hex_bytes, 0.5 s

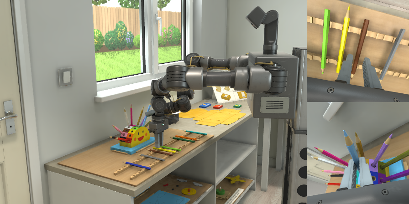R -39 446 1817, -96 28 8, 23 54 81, 9. L 18 548 1597, 0 100 0, -55 0 -84, 22. Base. Camera 614, 0 20 98, 100 2 0

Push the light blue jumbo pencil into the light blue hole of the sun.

79D80283A800800800FFF8007FE880800800800CDA800800800
